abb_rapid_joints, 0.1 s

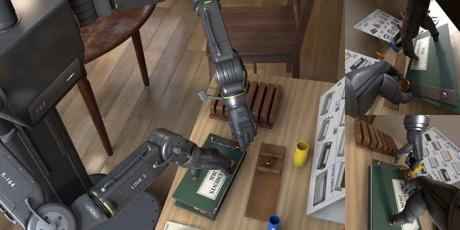R joints 56 19 -78 96 39 -60 32, 493 64 51, 1 1 -100, 71 71 1, 65, tips 13 -1 104, 17 77 105, 3 77 104, -11 78 102, -23 79 90. L joints 91 49 -120 99 79 -26 10, 531 177 58, -1 2 -100, -71 71 2, 22, tips 13 -15 105, 12 -63 105, 6 -36 62, -8 -34 56, -18 -33 50. Torso joints 689. Base. Camera 777 -466 915, -39 57 -72, 88 46 -12
T_ROB_R: MoveAbsJ [55.9,19.4,-77.5,96.2,39.5,-60.2,31.8], vmax, fine, tool0;
T_ROB_R: g_MoveTo 65.3;
T_ROB_R: Set_thumb [12.6,-0.6,104.0];
T_ROB_R: Set_index [17.2,77.5,105.1];
T_ROB_R: Set_middle [2.9,77.1,104.3];
T_ROB_R: Set_ring [-10.9,78.1,102.5];
T_ROB_R: Set_little [-23.4,79.1,89.9];
T_ROB_L: MoveAbsJ [91.5,49.5,-120.3,98.9,79.0,-25.5,10.5], vmax, fine, tool0;
T_ROB_L: g_MoveTo 21.7;
T_ROB_L: Set_thumb [12.9,-15.4,104.6];
T_ROB_L: Set_index [12.4,-63.2,105.2];
T_ROB_L: Set_middle [5.6,-36.2,61.8];
T_ROB_L: Set_ring [-8.3,-34.0,55.6];
T_ROB_L: Set_little [-18.0,-33.0,50.2];
Set_torso [688.7];
Set_base [0.0,0.0,0.0];

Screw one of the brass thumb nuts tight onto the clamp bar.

T_ROB_R: MoveAbsJ [54.9,19.3,-78.2,95.0,38.8,-59.0,31.6], vmax, fine, tool0;
T_ROB_R: g_MoveTo 63.7;
T_ROB_R: Set_thumb [13.1,1.5,104.4];
T_ROB_R: Set_index [17.3,77.7,105.2];
T_ROB_R: Set_middle [3.0,77.2,105.5];
T_ROB_R: Set_ring [-10.9,78.2,102.5];
T_ROB_R: Set_little [-23.3,79.1,89.9];
T_ROB_L: MoveAbsJ [85.4,50.4,-112.4,105.4,46.7,-39.9,56.2], vmax, fine, tool0;
T_ROB_L: Set_thumb [13.0,-15.5,104.6];
T_ROB_L: Set_index [12.2,-63.7,105.1];
T_ROB_L: Set_middle [5.7,-36.8,61.1];
T_ROB_L: Set_ring [-8.3,-33.5,55.1];
T_ROB_L: Set_little [-17.8,-33.0,50.3];
Set_torso [687.4];
Set_base [-0.1,-0.1,0.0];
